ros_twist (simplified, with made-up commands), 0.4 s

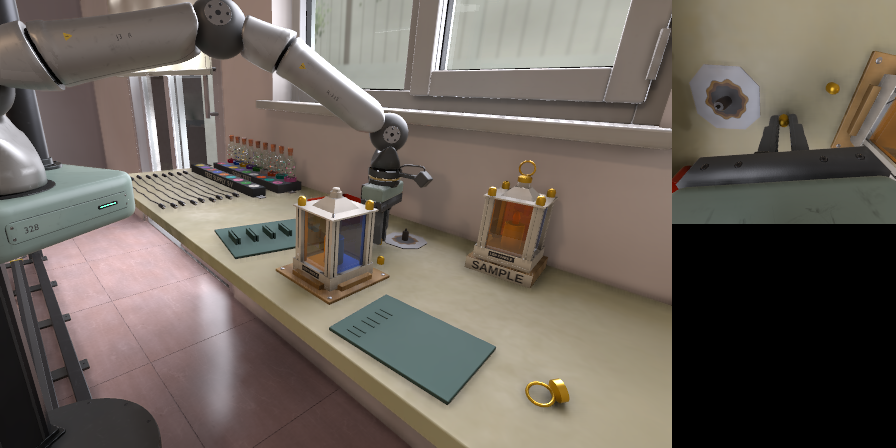R 625 342 767, 0 0 -100, -28 -96 0, 14. Base. Camera 715 -400 1052, -23 91 -33, 96 26 5

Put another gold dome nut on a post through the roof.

twist: {linear: {x: -0.007, y: -0.009, z: 0.176}, angular: {x: 0.00, y: -0.01, z: 0.33}}
gripper: {position: 0.000}
cmd_vel: {linear: {x: 0.000, y: 0.000}, angular: {z: 0.000}}
